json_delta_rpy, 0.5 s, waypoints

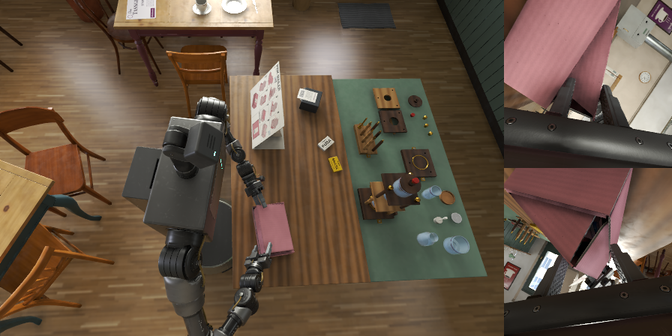R 340 -134 907, 21 78 -59, -80 -20 -56, 65. L 316 63 895, 53 -83 -19, 38 3 92, 38. Base. Camera 249 -296 2249, -1 38 -92, 99 12 4

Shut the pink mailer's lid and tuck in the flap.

{"right": {"position": {"x": -14.7, "y": -4.5, "z": -39.8}, "rotation": {"roll": -0.1, "pitch": 0.1, "yaw": -0.1}, "grip": 0.69}, "left": {"position": {"x": -27.7, "y": 74.1, "z": 28.4}, "rotation": {"roll": -6.5, "pitch": 4.4, "yaw": 6.9}, "grip": 0.52}}
